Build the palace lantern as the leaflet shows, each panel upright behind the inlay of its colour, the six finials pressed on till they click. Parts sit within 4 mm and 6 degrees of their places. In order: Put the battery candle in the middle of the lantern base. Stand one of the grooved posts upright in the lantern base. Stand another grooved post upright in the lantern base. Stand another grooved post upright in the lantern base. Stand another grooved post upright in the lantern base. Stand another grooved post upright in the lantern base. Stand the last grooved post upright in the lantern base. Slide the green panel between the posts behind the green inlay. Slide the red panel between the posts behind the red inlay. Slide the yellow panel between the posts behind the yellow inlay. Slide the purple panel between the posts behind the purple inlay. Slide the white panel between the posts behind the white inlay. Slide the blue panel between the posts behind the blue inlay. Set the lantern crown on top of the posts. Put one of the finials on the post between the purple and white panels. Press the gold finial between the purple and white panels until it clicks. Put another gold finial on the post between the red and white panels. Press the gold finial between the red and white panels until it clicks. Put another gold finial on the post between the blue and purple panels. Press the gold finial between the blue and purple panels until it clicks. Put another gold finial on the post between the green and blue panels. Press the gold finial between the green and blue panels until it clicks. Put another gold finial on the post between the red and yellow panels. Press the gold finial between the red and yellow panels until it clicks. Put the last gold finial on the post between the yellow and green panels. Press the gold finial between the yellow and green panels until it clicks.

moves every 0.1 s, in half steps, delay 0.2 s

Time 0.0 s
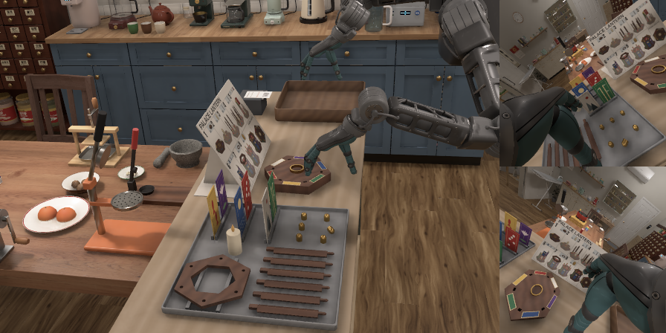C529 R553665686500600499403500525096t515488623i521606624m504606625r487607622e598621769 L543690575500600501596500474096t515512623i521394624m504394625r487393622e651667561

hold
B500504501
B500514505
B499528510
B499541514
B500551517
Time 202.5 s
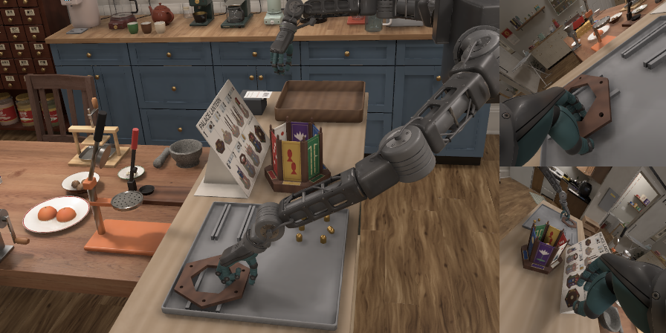C529 R525677744500600500440500420028t515526624i524568625m506569625r490541566e626629763 L477745532506600499597494477041t515482624i524426625m507425625r490460566e576652518

Lt500496500i500498500m500503501
L504506500t500499500m500498501
Lt501490498i499505499m500503499r500500499
Lt502478494i499511498m499509497r500500497
Lt503470489i499516496m499514495
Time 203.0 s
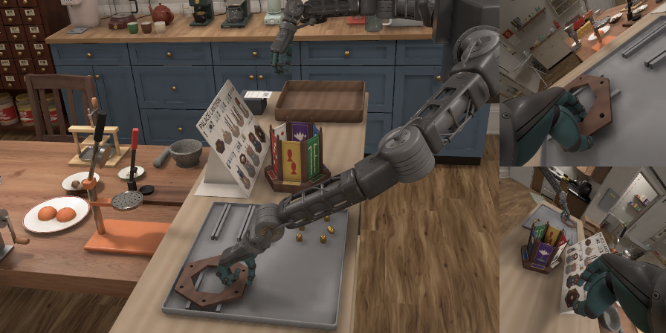C529 R525677744500600500440500420028t515526624i524568625m506569625r490541566e626629763 L477745532505600499597494477033t515477625i524429625m507429625r490460566e576653519

Lt503472490r500500497
Lt503471490i499515496m499515495r500500497
hold
Lr500499497
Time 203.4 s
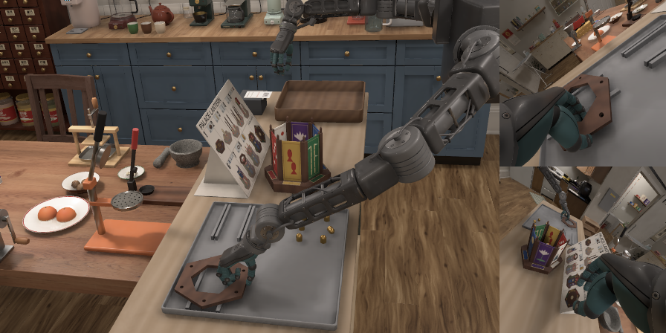C529 R525677744500600500440500420028t515526624i524568625m506569625r490541566e626629763 L477745532506600498597494477029t515474624i523431625m506430624r490460563e576653519

Lm499514495r500499497
L502498501
L504474502500502500500r500499498
L502444505498504499500
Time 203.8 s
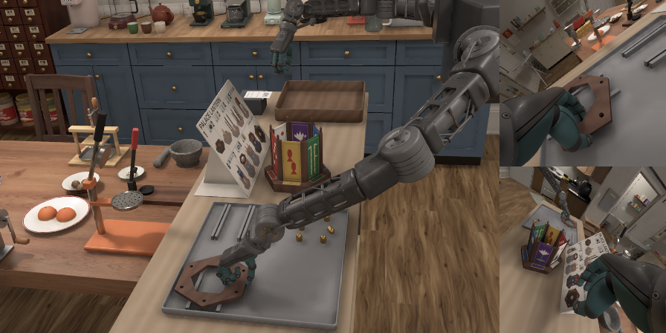C529 R525677744500600500440500420028t515526624i524568625m506569625r490541566e626629763 L477745532506600499597494477029t515474624i523431625m506430624r490459559e576653519

L501416512496506503500e510446456
L503400526496510505500r500499498
L513396543493516506500
L521398558491518505500
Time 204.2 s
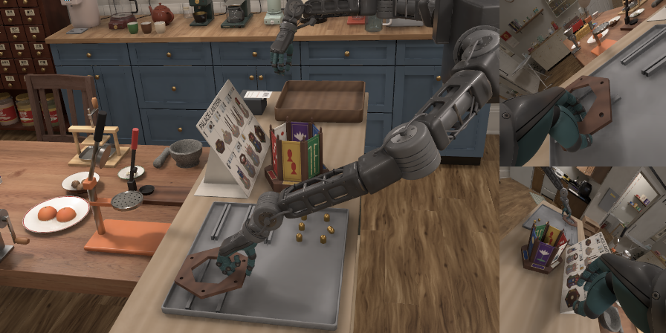C529 R525677744500600500440500420028t515526624i524568625m506569625r490541566e626629763 L477735534505600497596494474029t515474624i523431625m507430625r490458557e578646513

L528406573493518506500
L534416582494518504500
L544428591495518502500
L547438597495516502500e500480496
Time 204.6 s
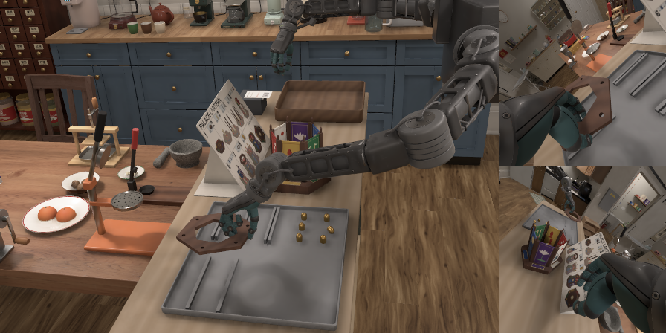C529 R525677744500600500440500420028t515526624i524568625m506569625r490541566e626629763 L481716543501600491593496464029t515474624i523431625m507430625r490457555e582636504

L548448600496514503500e492482503
L551454603497514501500e487488509
L555462605497512501500e482494514
L555468605497512501500e477498520
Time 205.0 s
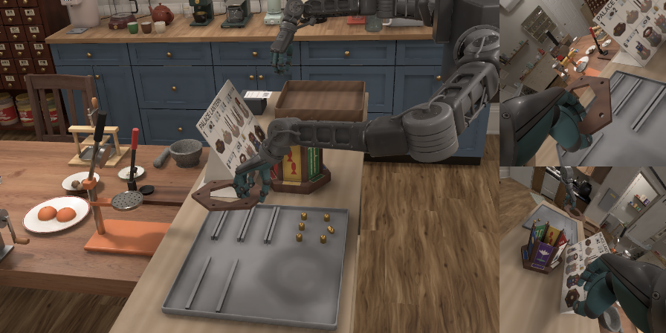C529 R526677744500600500440500420028t515526624i524568625m506569625r490541566e626629763 L490701563497599487588496453029t515474624i523431625m507430625r490457555e582632503

L555474605500512500500e471498529
L555478605500510500500
L555482605500510500500
L557484606501510498500
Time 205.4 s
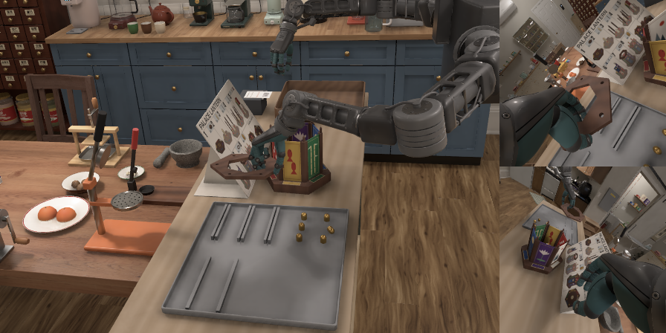C529 R526677744500600500440500420028t515526624i524568625m506569625r490541566e626629763 L504692588495599485583495444029t515474624i523431625m507430625r490457555e578631507

L558486607501510498500
L558490607503510499500e461508561
L560494607503510499500e461506566
L560496607503510499500e463508571
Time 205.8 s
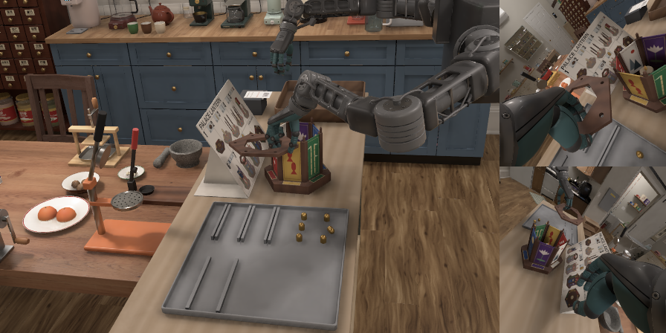C529 R525677744500600500440500420028t515526624i524568625m506569625r490541566e626629763 L516689611495599485578494438029t515474624i523431625m507430625r490457555e570633517

L560498607505510498500e467512575
L559500605508508497500e473516576
L556506599511510494500e480520570
L548508586514510493500
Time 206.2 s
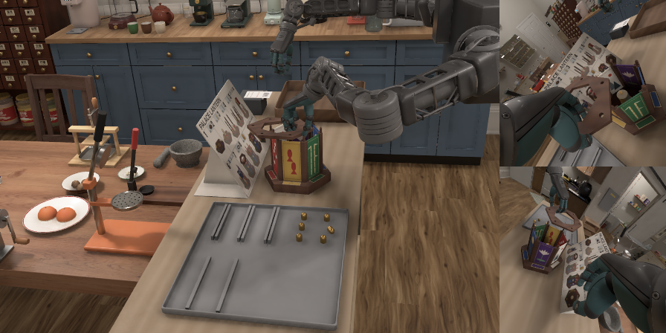C529 R525677744500600500440500420028t515526624i524568625m506569625r490541566e626629763 L530688635495599487574495432029t515474624i523431625m507430625r490457555e561634533

L534518560514508493500
L521526536511506494500
L508526515508504497500
L503518504
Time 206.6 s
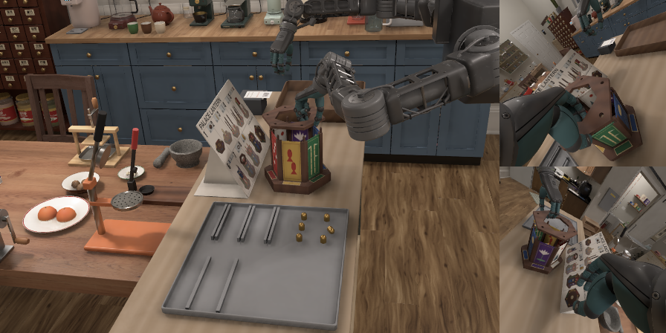C529 R525677744500600500440500420028t515526624i524568625m506569625r490541566e626629763 L540690652499600495569497428029t515474624i523431625m507430625r490457555e559639545

L500510500
L500504500
hold
Lt503472490m499516494r500499500
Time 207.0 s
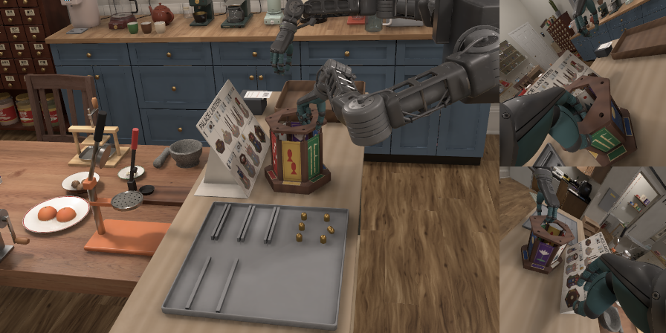C529 R525677744500600500440500420028t515526624i524568625m506569625r490541566e626629763 L542694655501600499568499426029t515474624i523431625m507430625r490457555e559642545

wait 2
L498506499499498502500
L498514499
L500518500
L497514501500498500500
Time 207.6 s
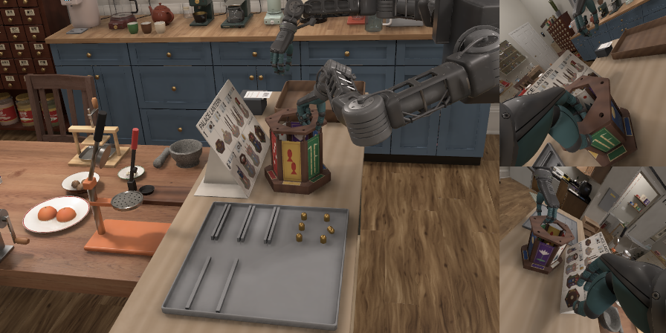C529 R525677744500600500440500420028t515526624i524568625m506569625r490541566e626629763 L541695655501600499568499427028t515474624i523431625m507430625r490456555e559643546

L497514501
L500514500500500500500
L500516500
L500514500
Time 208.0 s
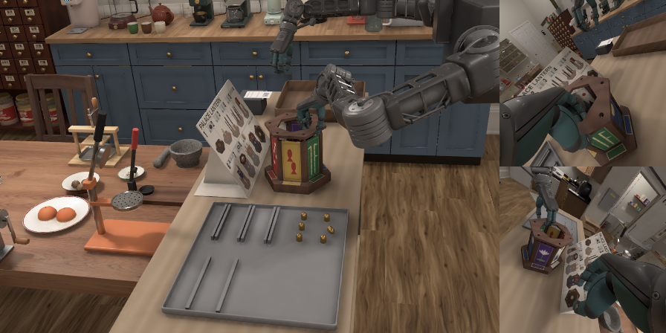C529 R525677744500600500440500420028t515526624i524568625m506569625r490541566e626629763 L541699655501600498569498427028t515474624i523431625m507430625r490456555e560644546

L500512500
L500508500
hold
hold
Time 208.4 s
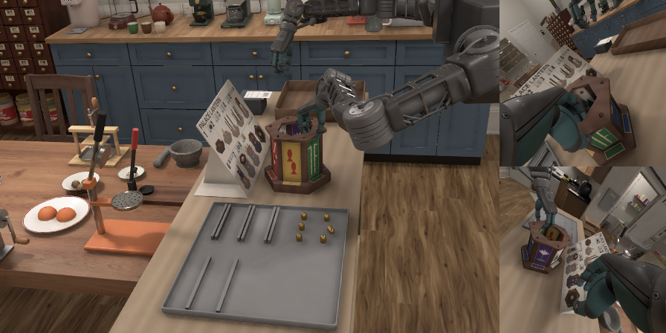C529 R525677744500600500440500420028t515526624i524568625m506569625r490541566e626629763 L541702655501600498568498427028t515474624i523431625m507430625r490456555e560646546

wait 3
L500500500t501485496i499507498m499508497
Lt500499500i500501500m500501500
Lt500502500i500498500m500498500
Lt500504500i500496500m500496500
Lt500504500i500496500m500496500
Li500497500
Lt500503500i500499500m500499500r500502504
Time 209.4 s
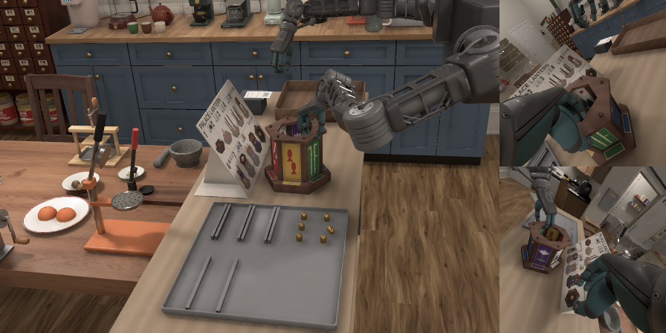C529 R525677744500600500440500420028t515526624i524568625m506569625r490541566e626629763 L541703655501600498568498427034t515477624i523428625m507428625r490456555e561646546

Lr500501505
L498484499r500501505e494482499
L497452496r500501505e491470496
L491436481t501495500i500504500m500505500r500502506
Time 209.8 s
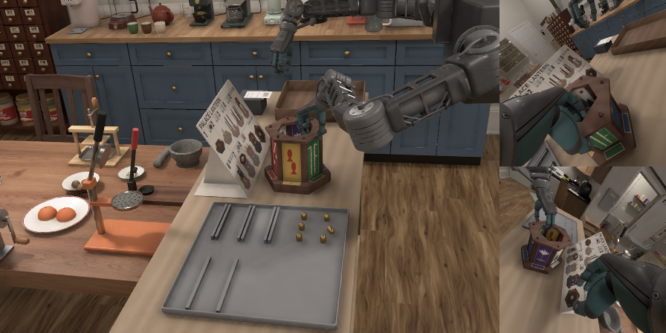C529 R525677744500600500440500420028t515526624i524568625m506569625r490541566e626629763 L541703655501600498568498427040t514480624i523426625m507425625r490458558e561646546

L485448456
L481478427500498500500i500504500
L478512401t500493499m500503499r501500500
L479540393t500501500i500499500m499500500e542498405
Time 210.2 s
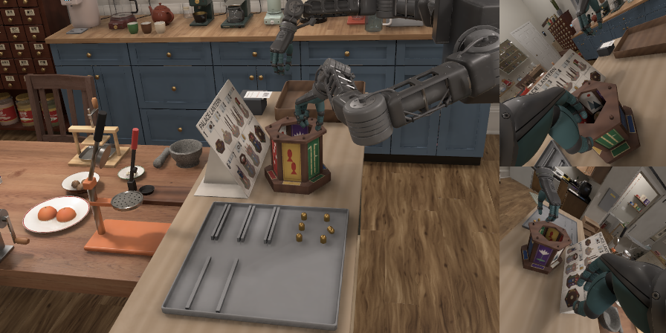C529 R525677744500600500440500420028t515526624i524568625m506569625r490541566e626629763 L540693652500600498569499427036t515479624i523428625m507428625r490460565e560640541

L480560396t500492498i500504499m499505499r500500499
L482572406t500503501i500500501m500499501r500500501
L482582415501498498500i500500501r500500501
L483592424
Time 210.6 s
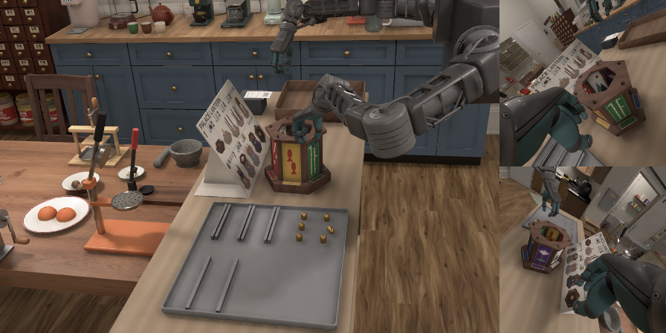C529 R525677744500600500440500420028t515526624i524568625m506569625r490541566e626629763 L535699629500600499569499428028t515474624i523430625m506431625r490460565e568640522

L483600432
L483604446e522522486
L482606458e513526500
L485590471501498503500e507528508
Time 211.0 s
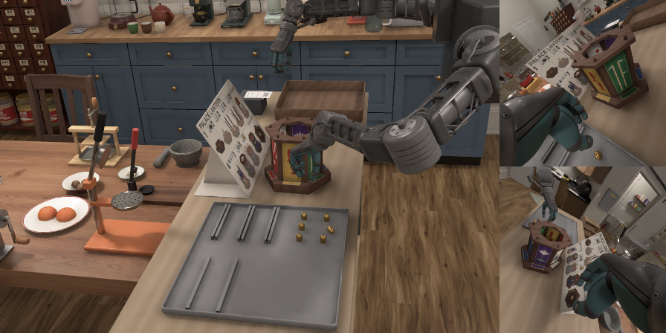C529 R525677744500600500440500420028t515526624i524568625m506569625r490541566e626629763 L532716614501600499570498428031t515476625i523430626m506430625r490460566e577645512

L491564482e506524507
L494536493
L496514498500500500500
L498504499
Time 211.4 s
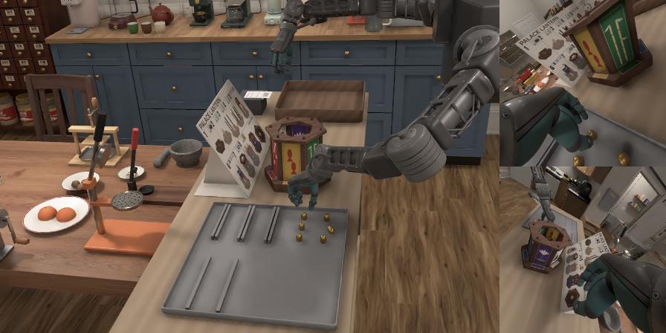C529 R525677744500600500440500420028t515526624i524568625m506569625r490541566e626629763 L528736605501600500570499429031t515476625i523430626m506430625r490460566e579650513

hold
hold
hold
L501512498
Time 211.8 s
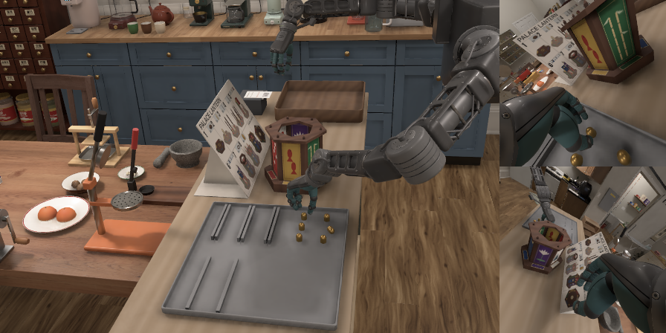C529 R525677744500600500440500420028t515526624i524568625m506569625r490541566e626629763 L528740605501600500570499429031t515476625i523430626m506430625r490460566e579651514

L499524497
L499526497
L498522499
L500518500
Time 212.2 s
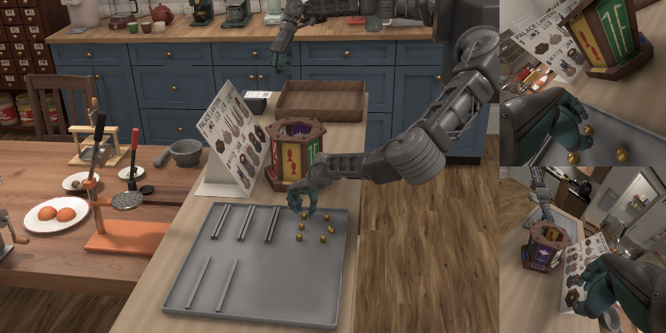C529 R525677744500600500440500420028t515526624i524568625m506569625r490541566e626629763 L528743604501600500570499429031t515476625i523430626m506430625r490460566e580652514

L500512500t500494500i500506500m500505500
hold
Lt500494500i500507500m500506500
Lt500495500i500507500m500506500
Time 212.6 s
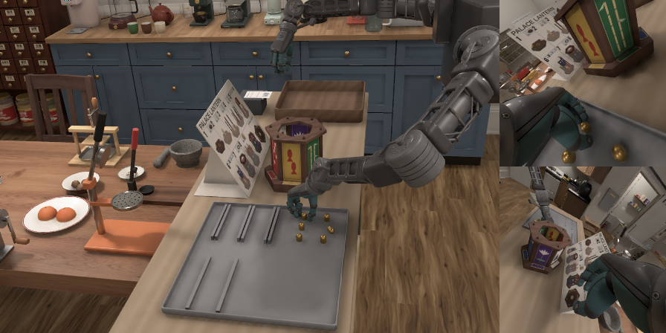C529 R525677744500600500440500420028t515526624i524568625m506569625r490541566e626629763 L527746604501600500570499429026t515474625i523433626m506433626r490460566e580654515

Lt500495500i500507500m500506500
Lt500495500i500507500m500506500
Lt500500499i500502499m500506499
Lm500506500
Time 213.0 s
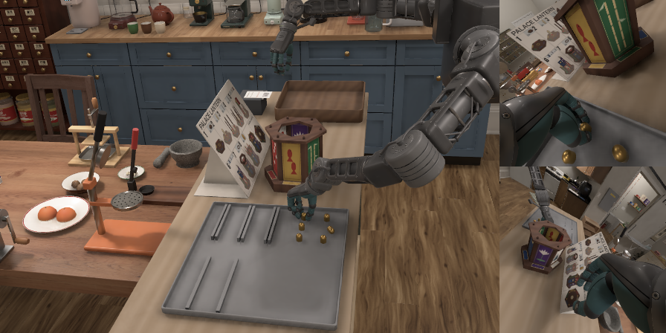C529 R525677744500600500440500420028t515526624i524568625m506569625r490541566e626629763 L527746604501600500570499429014t515469625i524440626m506439626r490460566e580654515

Lt501493498i500505498m500501499
Lt501487497i499507498m500501498r500500498
Lt501486497i499507499m500502498r500500497
Lm499504498
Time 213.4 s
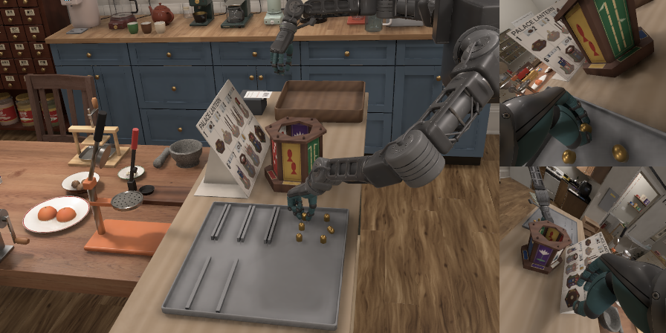C529 R525677744500600500440500420028t515526624i524568625m506569625r490541566e626629763 L527746604501600500570499429012t515470624i524442625m507444626r490460566e580654515

Li498508498m499505498r500500497
Lr500500497
Lr500500497
L501494503i498508497m500505498r500500497
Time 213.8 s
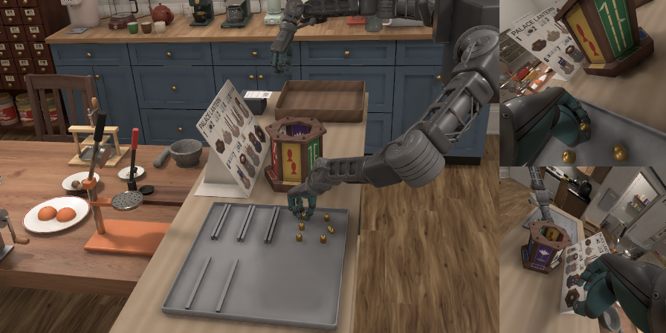C529 R525677744500600500440500420028t515526624i524568625m506569625r490541566e626629763 L527746604501600500570499429009t514466624i524442627m506442625r490460562e580654515

L501466507t503488497i498509497r500500497
L499434511
L498410523501502498500r500499498
L501402540e479462501
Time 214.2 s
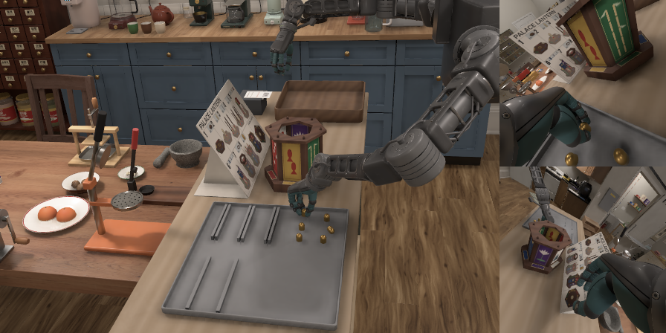C529 R526677744500600500440500420028t515526624i524568625m506569625r490541566e626629763 L528743605501600500570499429009t514467624i524443626m506443625r490460559e580653515

L501398554e471464515
L502398563498502499500t503487496r499499499e466468526
L500402571t503486496e461472537
L500408580499502497500m500505498r500499499
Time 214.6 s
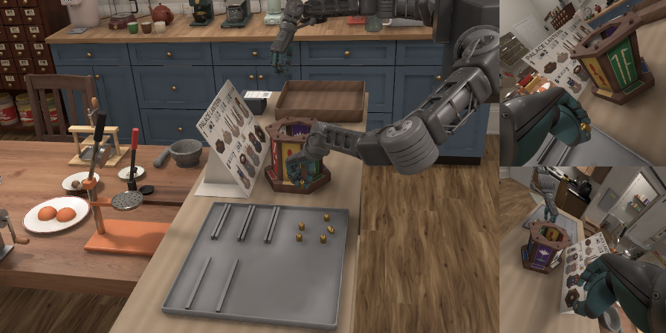C529 R525677744500600500440500420028t515526624i524568625m506569625r490541566e626629763 L528720614501600500570499428009t514467625i524443626m506443625r490459557e576645514

L502416587i498510497r500499499
L501424593i498510496
L499436601498500499500
L497444607e458482595
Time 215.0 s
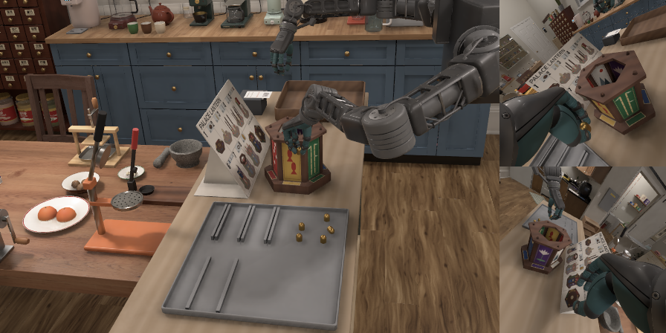C529 R525677744500600500440500420028t515526624i524568625m506569625r490541566e626629763 L528701632502600499569497427009t515466625i525443627m506443625r490457556e567640524

L498454609e464482600
L496464608e473486600
L496476613e482492604
L493484614502500501500e491494610
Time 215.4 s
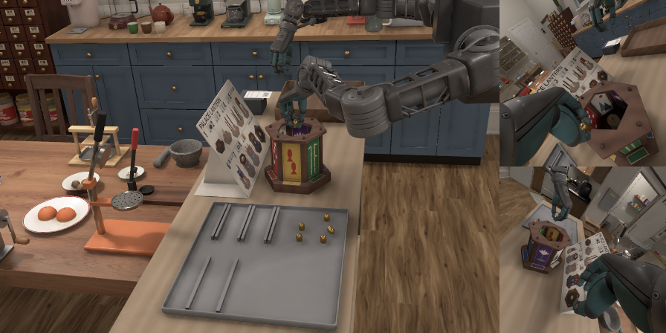C529 R525677744500600500440500420028t515526624i524568625m506569625r490541566e626629763 L527689655503600498569496427008t515467625i525443626m506443625r490457556e558637545

L492498611e500500608
L489512603503498504500e508508605
L489528581e513512581
L488536554503498504500
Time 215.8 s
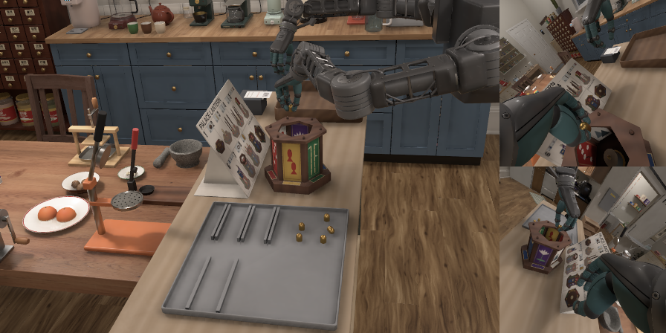C529 R525677744500600500440500420028t515526624i524568625m506569625r490541566e626629763 L526687679503600498569497427008t515467625i525443626m506443625r490457556e556635569

L490532526503498504500
L497522507
L500512500
Lt504485496
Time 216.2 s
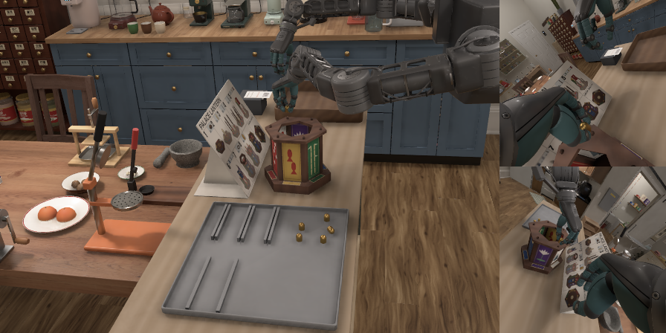C529 R525677744500600500440500420028t515526624i524568625m506569625r490541566e626629763 L524693690501600500570499428008t515467625i525443626m506443625r490457556e558638582

L498502499
hold
hold
hold
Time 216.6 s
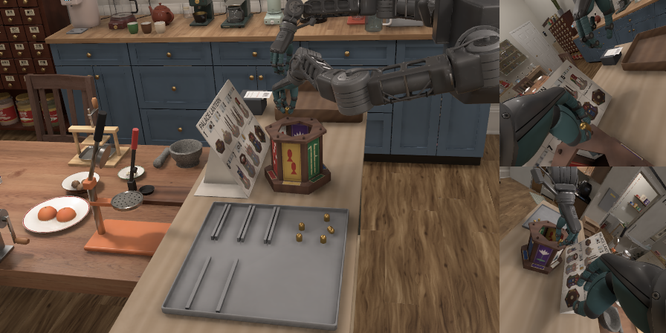C529 R525677744500600500440500420028t515526624i524568625m506569625r490541566e626629763 L524694690501600500570499429008t515466625i525443626m506443625r490457556e559639582

L501508498
L501516498499498502500
L500520500
L500516500
L500512500
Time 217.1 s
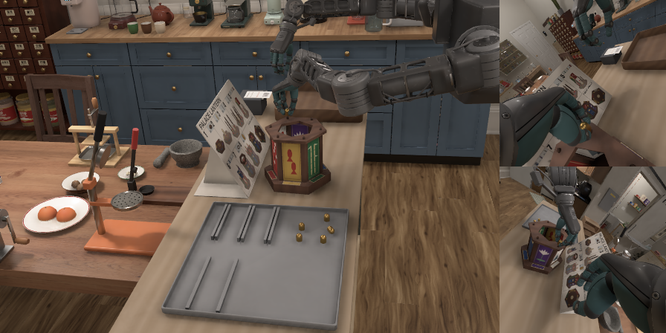C529 R525677744500600500440500420028t515526624i524568625m506569625r490541566e626629763 L524696689500600500570500429008t515466625i525443626m506443625r490457556e559640582

L500508500
hold
hold
hold
